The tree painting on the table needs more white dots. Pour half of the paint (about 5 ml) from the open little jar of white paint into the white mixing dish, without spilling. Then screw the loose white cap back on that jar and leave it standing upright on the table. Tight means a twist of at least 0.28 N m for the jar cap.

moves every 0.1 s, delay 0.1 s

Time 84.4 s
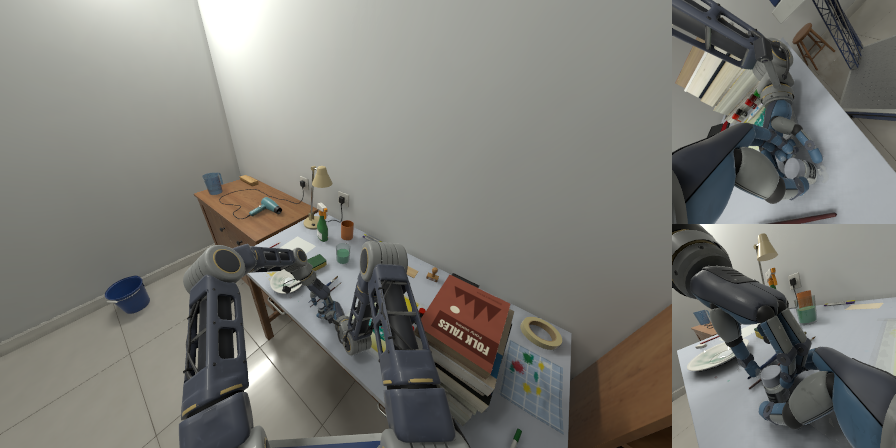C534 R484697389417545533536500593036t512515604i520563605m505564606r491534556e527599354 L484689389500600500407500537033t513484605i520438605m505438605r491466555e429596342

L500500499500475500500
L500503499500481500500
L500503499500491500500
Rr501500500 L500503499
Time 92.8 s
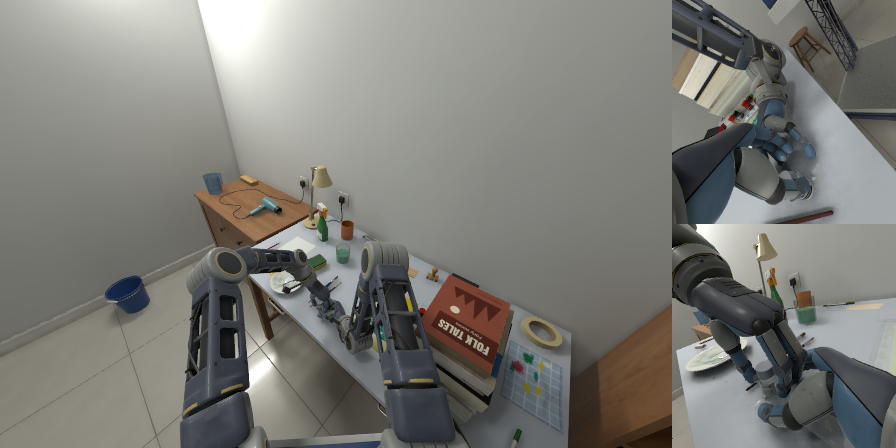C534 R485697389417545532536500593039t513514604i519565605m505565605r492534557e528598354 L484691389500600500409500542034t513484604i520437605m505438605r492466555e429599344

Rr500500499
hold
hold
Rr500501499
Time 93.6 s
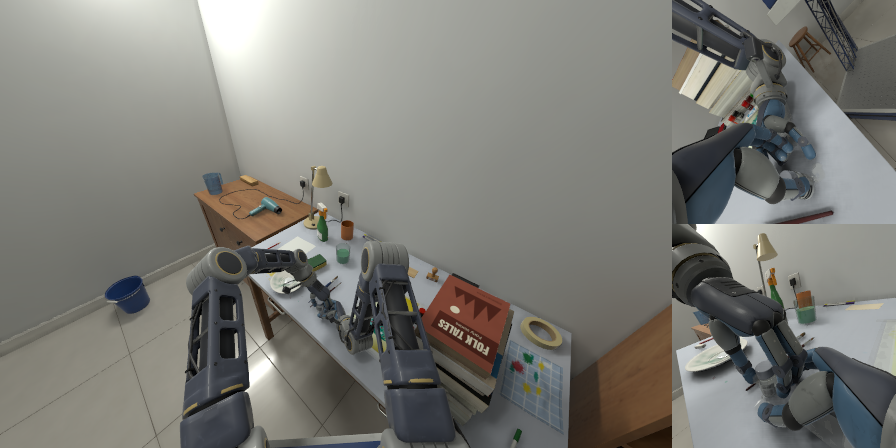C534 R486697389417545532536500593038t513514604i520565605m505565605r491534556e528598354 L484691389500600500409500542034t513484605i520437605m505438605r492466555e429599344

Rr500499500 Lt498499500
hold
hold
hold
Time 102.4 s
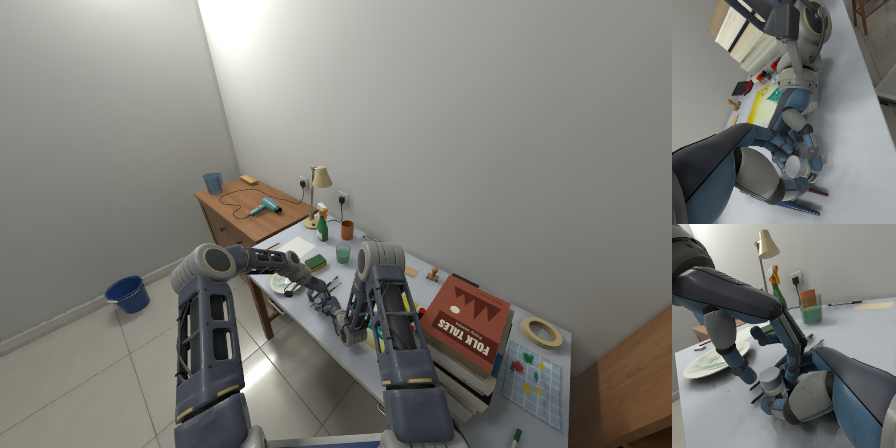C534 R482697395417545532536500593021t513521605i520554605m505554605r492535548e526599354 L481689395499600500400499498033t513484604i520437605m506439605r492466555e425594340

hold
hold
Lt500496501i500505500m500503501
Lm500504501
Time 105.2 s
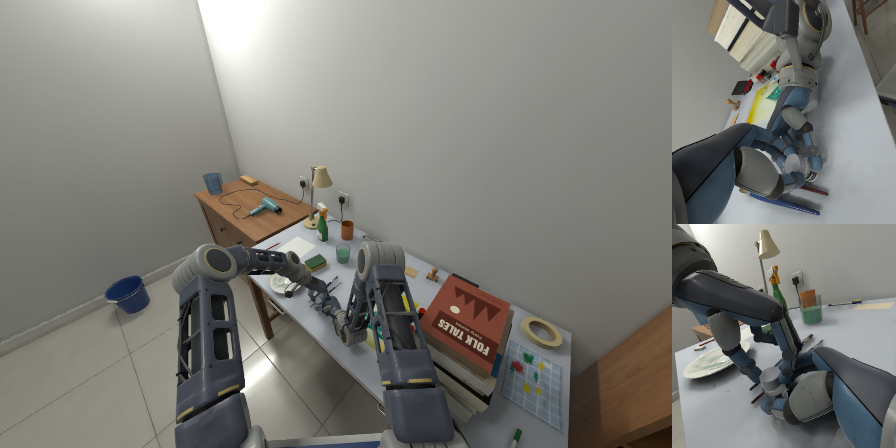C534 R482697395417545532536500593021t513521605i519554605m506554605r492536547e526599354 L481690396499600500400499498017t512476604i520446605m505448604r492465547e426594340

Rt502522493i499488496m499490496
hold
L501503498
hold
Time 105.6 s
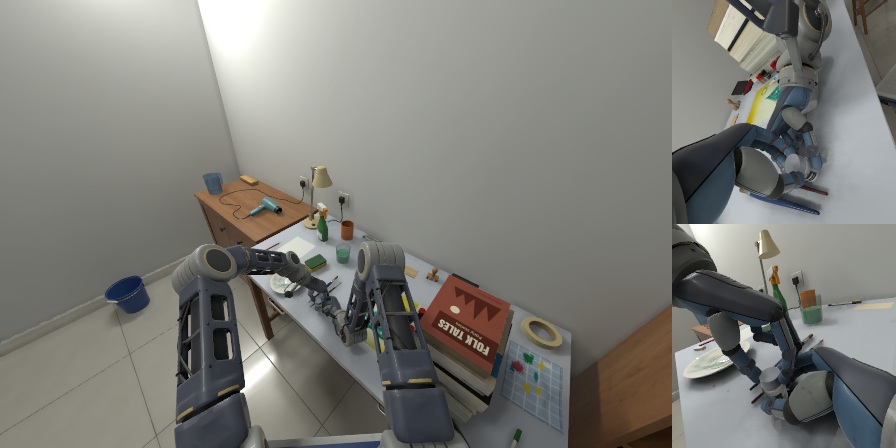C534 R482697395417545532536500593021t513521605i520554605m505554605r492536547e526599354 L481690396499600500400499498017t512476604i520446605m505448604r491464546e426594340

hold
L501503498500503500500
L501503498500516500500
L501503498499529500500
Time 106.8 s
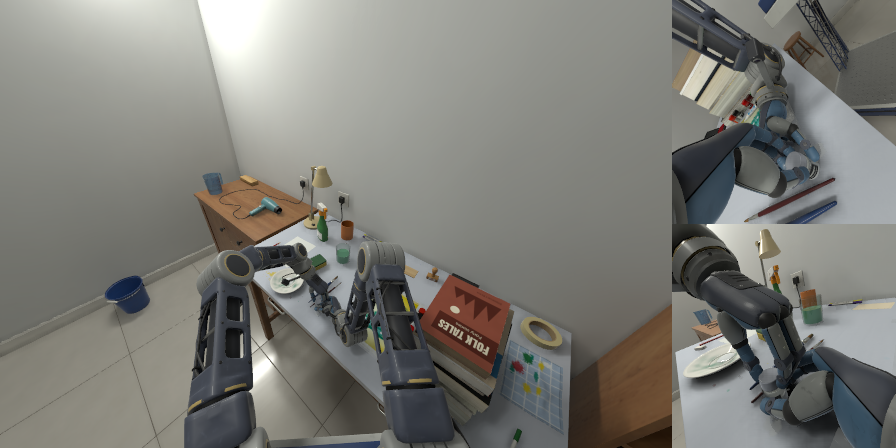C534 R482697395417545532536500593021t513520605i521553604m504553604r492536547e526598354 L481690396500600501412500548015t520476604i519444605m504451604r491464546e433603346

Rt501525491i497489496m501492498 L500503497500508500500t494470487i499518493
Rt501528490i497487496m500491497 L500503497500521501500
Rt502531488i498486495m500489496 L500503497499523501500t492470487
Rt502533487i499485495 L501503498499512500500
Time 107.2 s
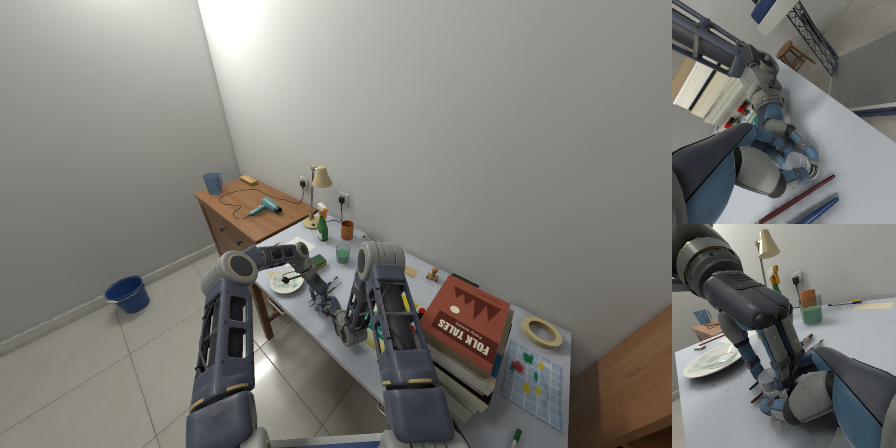C534 R482697395417545532536500593021t514519605i519553605m505552604r492536547e526598354 L482690396500600501423499563015t518476604i521445605m504451604r491464546e437607348

L501503498500504500500
Rm500491497
L500503498t491470487m501506498
hold
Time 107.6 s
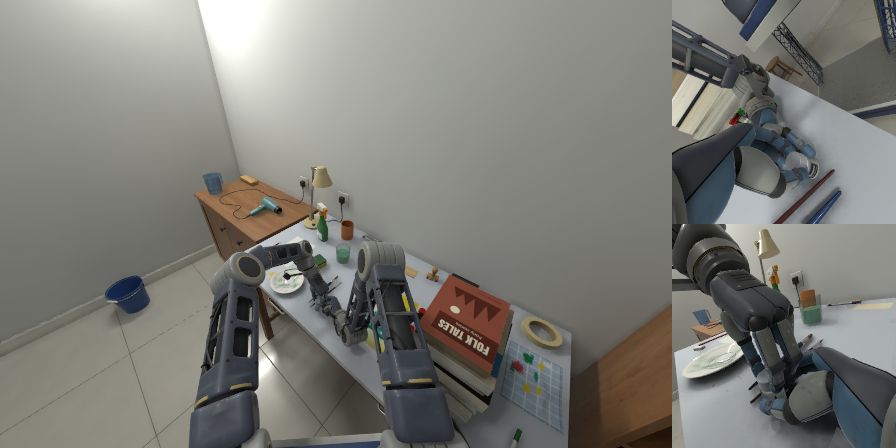C534 R482697395417545532536500593020t514519605i520553605m505552604r492536547e526598354 L482690396500600501426499568015t518476604i521445605m504452604r491464546e438607348

L500503498500506500500
L500504497500511500500t490470486
L500503497500509500500
L499501499t510481492i497514496m499508496
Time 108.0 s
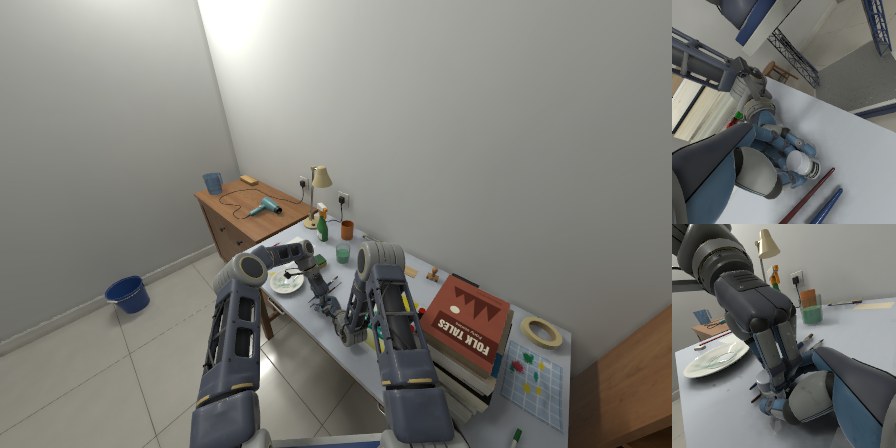C534 R481697395417545532536500593021t513520605i521553605m506553604r492536547e525598354 L482691395500600500432500573000t505464600i520449604m505455603r491464546e440608349

Rt501532487i497483493m499489496 Lt510489496m499511494
Lm499513494
Lt508490495i499509497m500514493
R500499499 L500499499500500500500t508489495m499515493
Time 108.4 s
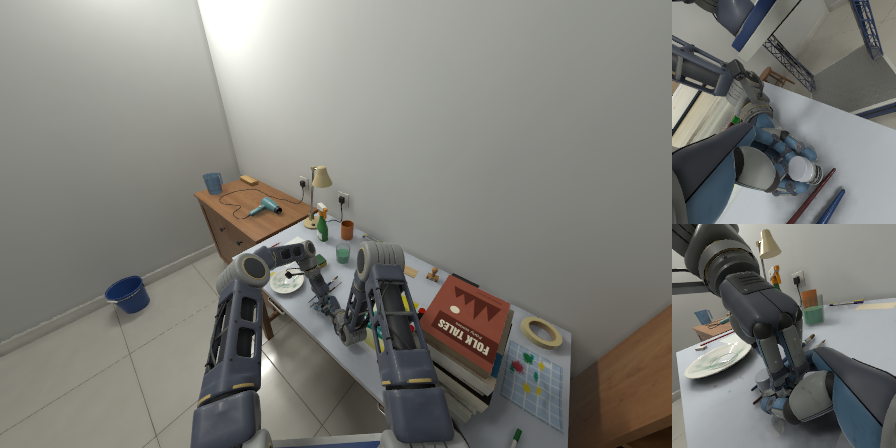C534 R481696396416545531535500594020t513521605i521554606m506554605r492536547e525598354 L482691395500600500434500575000t507455597i519456603m505451605r491464546e441609349

Li498510496
Lt508488494m499516492
Rt504530488m499487495
R500499499 L500499499500500500500t504492496m501506497
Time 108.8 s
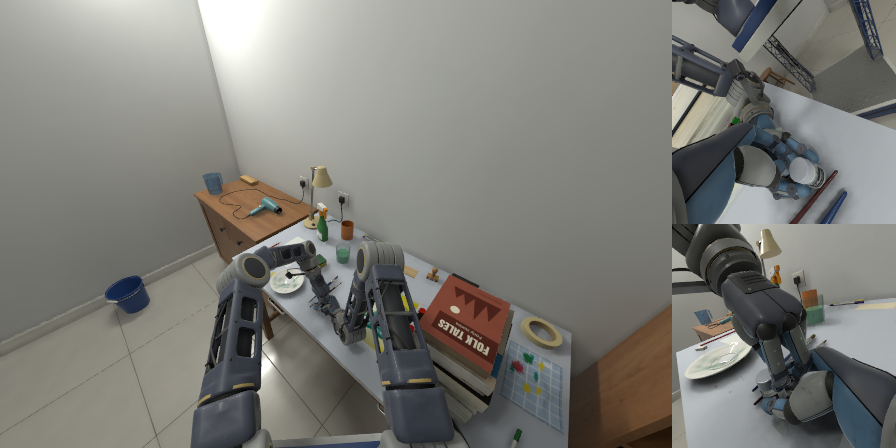C534 R481696396417545531535500594020t511521605i522554606m506554605r492536547e525598353 L483691394500600500435500576000t513451596i518458603m504460602r491464546e441609349

Li498510496m499507496
Lt502491495m499506497
Lt503492494i500509497
R500499499t505531487 L500499499t502491493i500510497m500503499
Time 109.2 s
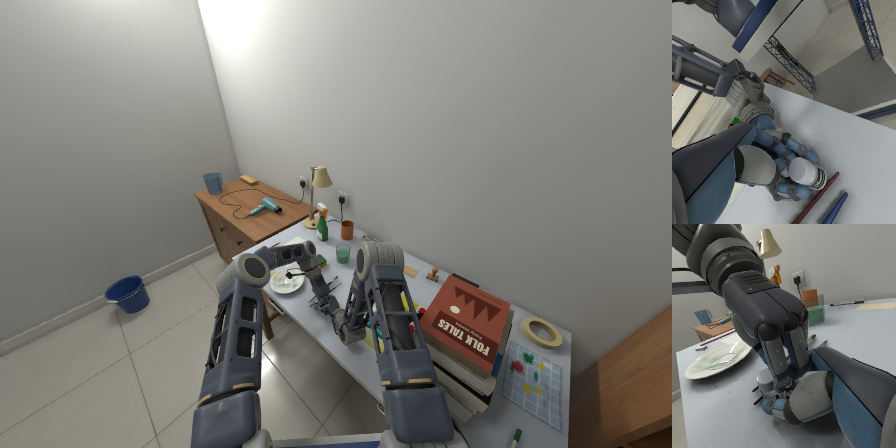C534 R480696396417545531535500594020t512521605i522554605m507554605r492536547e525598353 L483691394500600499435501576000t512452598i518458603m504465598r491464546e441609349

Lm499501500
Lt501491493i497507498m499501499
Lt501492494m500502498
Rt505527490i496484493m498488495 Lt502496497m500500499
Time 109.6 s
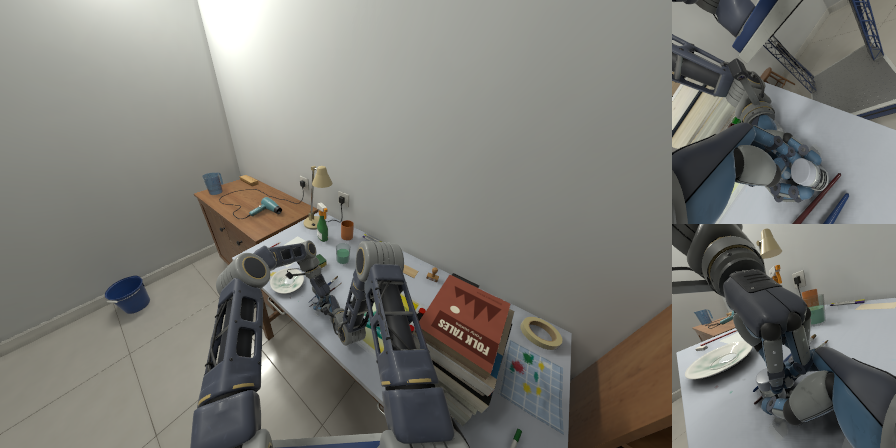C534 R480696396417545531535500594020t512521605i522554605m507554605r492536547e525598353 L483691394500600500435501576000t513447594i522461604m504465598r491464546e441608349

Rt502513497i498493498m499495498 L497500501501495501500t500502501i498501499m500498501r500500502
Rt500499500i500501500m500501500 L495500503501489501500t499519507i500488503m500486505r501501504
Rt499498500i501502500m501503500 L495500502500486500500t499528509i501479504m501475507r500501506
Rt499496500i501504500m501505500 L497501501500485500500t498534510i502480503m501474506r501502507
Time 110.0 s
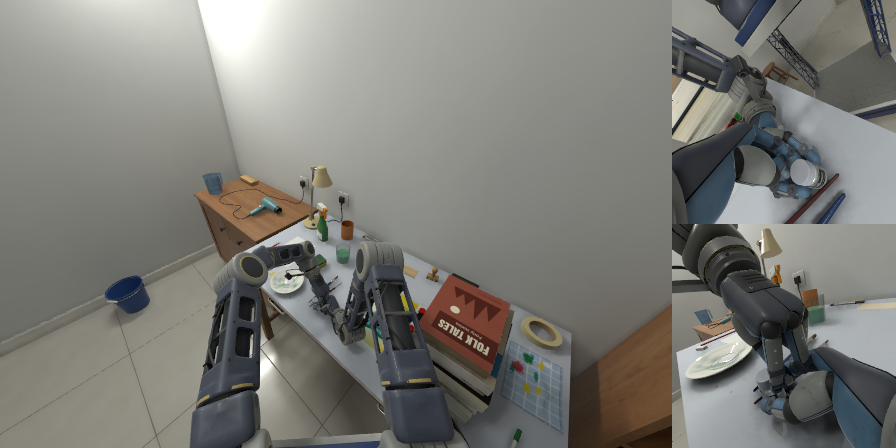C534 R480696396417545531535500594023t513519605i521555606m506555605r492536547e525598353 L482691395500600500427500568000t513452595i522456605m504460600r491465549e438607348

Rt500492499i500510499m500510500r500499503 L499500499500484500500t498531507i501486501m501482503r500501506
Rt500494500i499509500r500499504 L500499499501485500500i499491500m501491501
Rr500499505 L500498499501490500500t500508501i498496499m501497500
Ri499502500m499502500r500499505 L501497499500496500500t500502500i498499498
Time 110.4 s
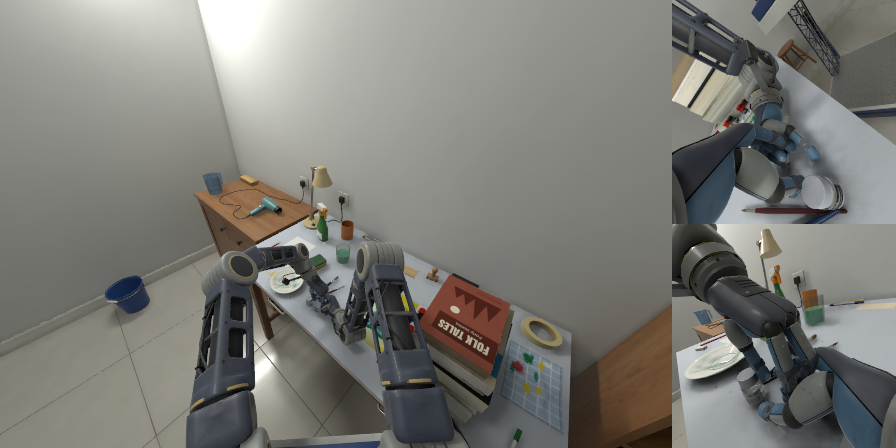C534 R480696396417545531535500594037t512514604i522563605m506563605r492535549e525598353 L481692395499600500414499552032t511483604i523438607m505438605r492466555e434604346

Rt500501500i499500500m499500500r500499504
Rr500499503 Lt501499500
hold
Rr500500501 Lt501499501i499500500
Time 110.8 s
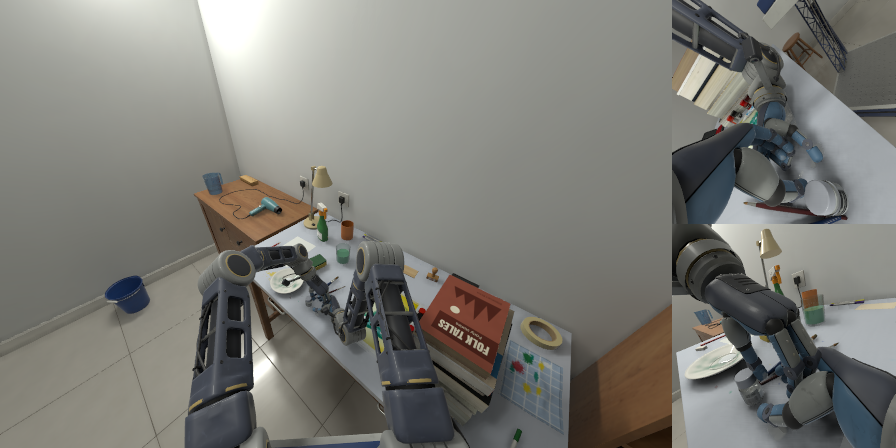C534 R480696396417545531535500594039t512513605i520565605m505565605r492534554e525598353 L482691395499600500413499549035t512485604i521437605m506437605r492466556e433604346

hold
Lm500501500
hold
hold
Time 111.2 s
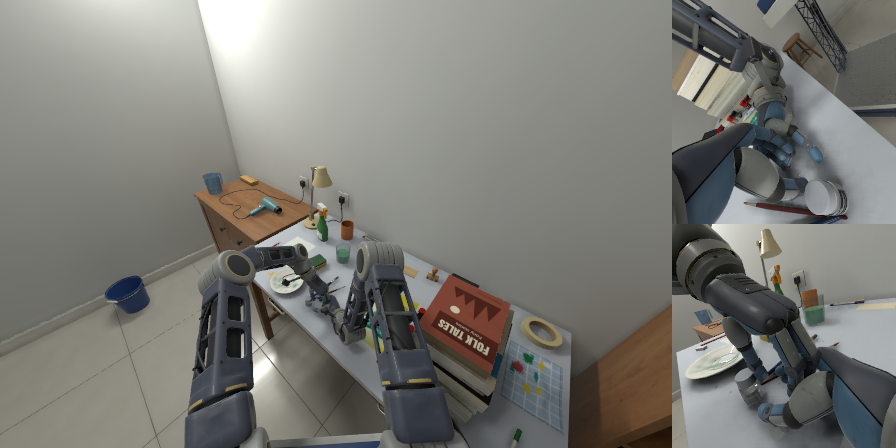C534 R480696396417545531535500594039t512514605i520565605m505565605r492534555e525598353 L482691395499600500413499549035t512484605i520437605m506437605r492466556e433604346

hold
R501499499 L502498499
R505499497 L504496500
R510499494 L505493500
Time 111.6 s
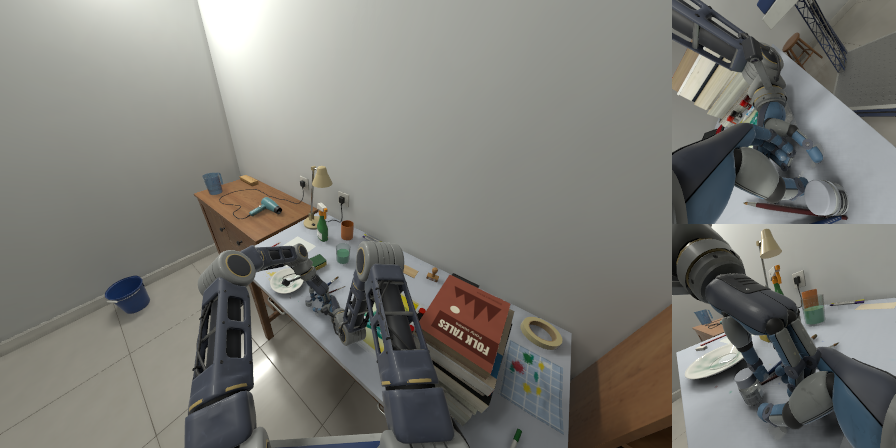C534 R480696396417545531535500594039t512514605i520565605m505565605r492534555e525598353 L482691395499600500413499549034t512484605i520437605m506438605r492466556e433604346

R513499493 L503487499
R515498493 L502480498
R516496490 L500473498
R515493485 L499468498
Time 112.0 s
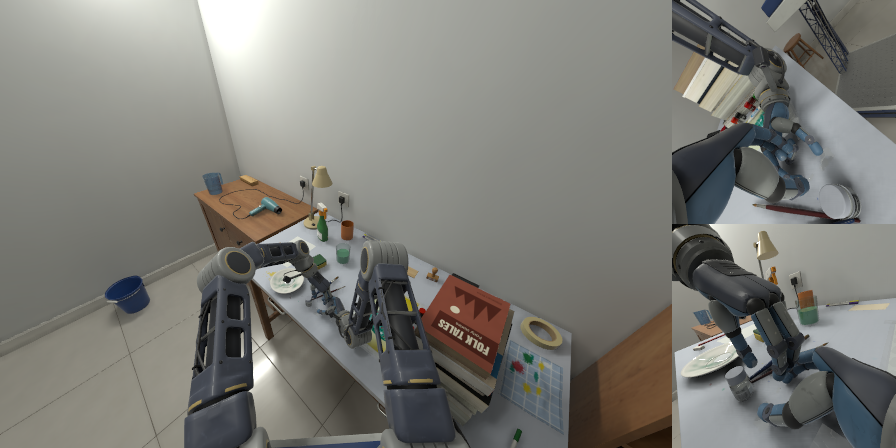C534 R487696393417545531535500594038t512514605i520565605m505565605r492534555e529597353 L483684395499600500413499549034t512484605i520437605m506438605r492466556e433598345

R507489477 L497464497
R500486472 L497462497
R496485471 L497465497
R496487474 L498471497
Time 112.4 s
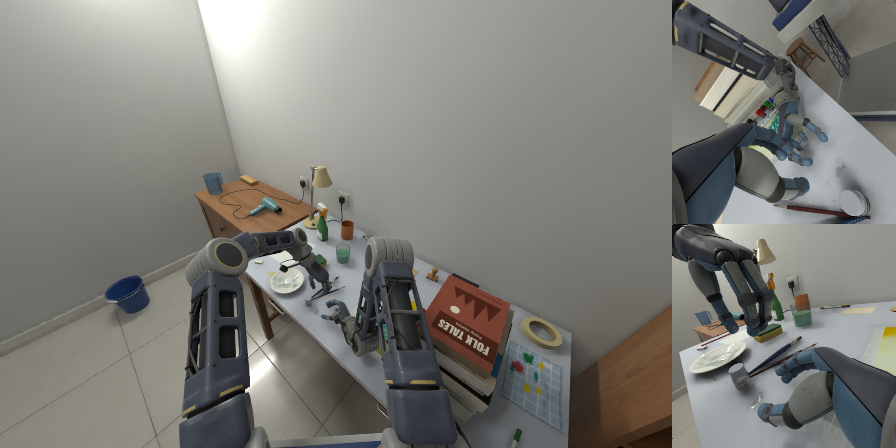C534 R489692384417545531535500594038t512514605i520565605m505565605r492534555e530594352 L482670395499600500413499549034t512484605i520437605m506438605r492466556e432590342

R497490481e501495498 L499480498
R498493488 L499488499
L499494499
L500497499
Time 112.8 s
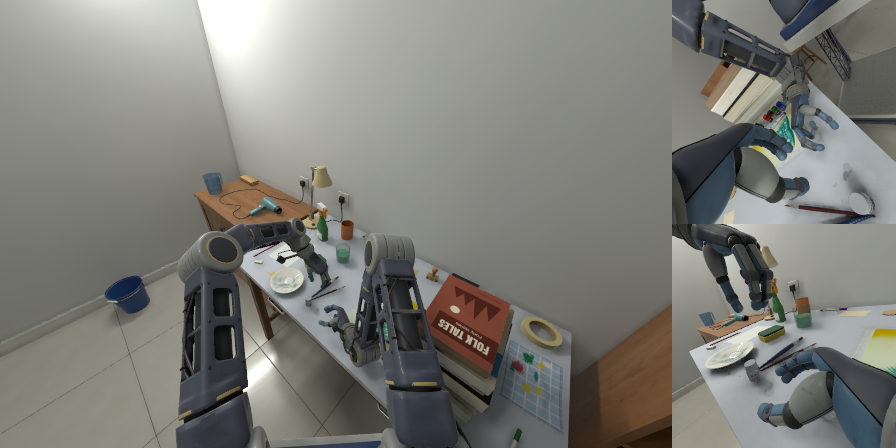C534 R488688376417545532535500594038t512514605i520565605m505565605r492534555e529591351 L481661394499600500413499549034t512484605i520437605m506438605r492466556e432585340

hold
hold
hold
hold
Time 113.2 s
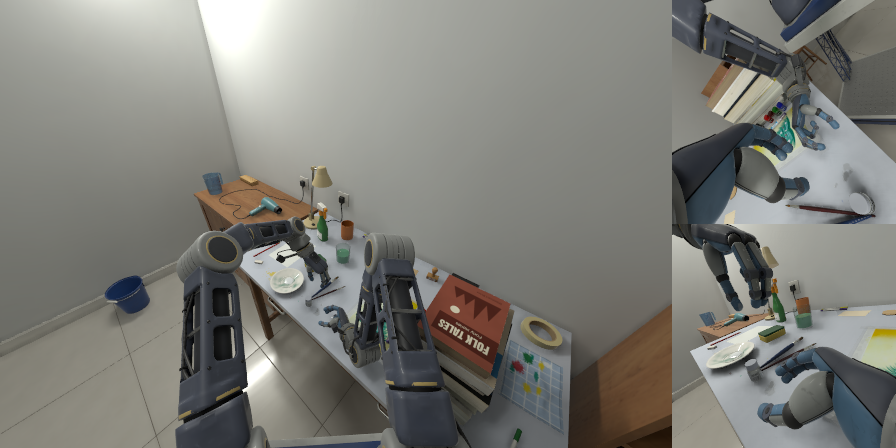C534 R488687376417545531535500594038t512514605i520565605m505565605r492534555e529591351 L481661394499600500413499549034t512484605i520437605m506438605r492466556e432584339

hold
hold
hold
hold
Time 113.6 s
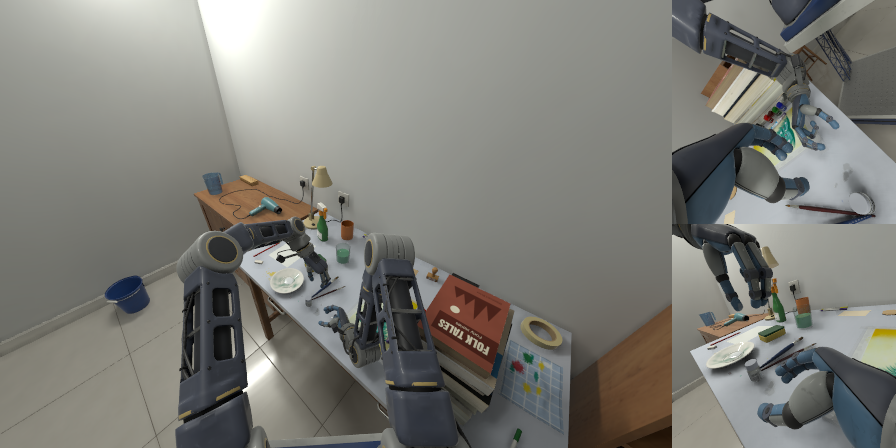C534 R488687376417545531535500594038t512514605i520565605m505565605r492534555e529591351 L481661394499600500413499549034t512484605i520437605m506438605r492466556e432584339

hold
hold
hold
hold
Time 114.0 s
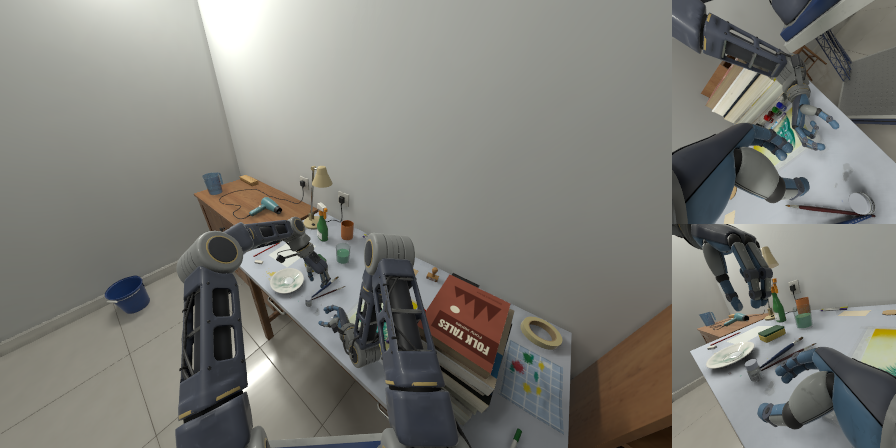C534 R488687376417545531535500594038t512514605i520565605m505565605r492534555e529591351 L481661394499600500413499549034t512484605i520437605m506438605r492466556e432584339

hold
hold
hold
hold
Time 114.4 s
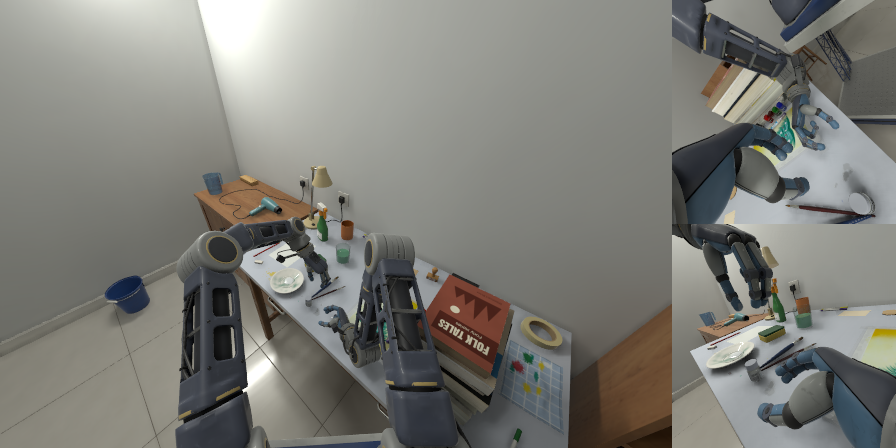C534 R488687376417545531535500594038t512514605i520565605m505565605r492534555e529591351 L481661394499600500413499549034t512484605i520437605m506438605r492466556e432584339

done
